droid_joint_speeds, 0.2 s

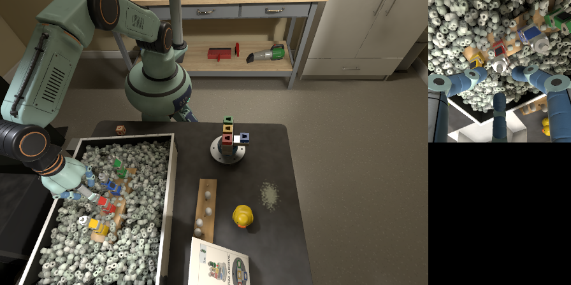R joints 73 44 70 8 64 -134, 169 -592 233, 0 0 -100, 55 84 0, 37, tips 0 -27 146, 23 13 147, -23 13 146. Torso joints 273. Base. Camera 640 -603 802, -34 49 -81, 86 51 -5

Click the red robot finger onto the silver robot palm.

[0.00, 0.00, 0.03, 0.00, -0.03, 0.00, 0.74, 0.000, 0.000, 0.000, 0.000, 0.000, 0.000, 0.000, 0.000, 0.000, 0.000, 0.000, 0.000, 0.00]
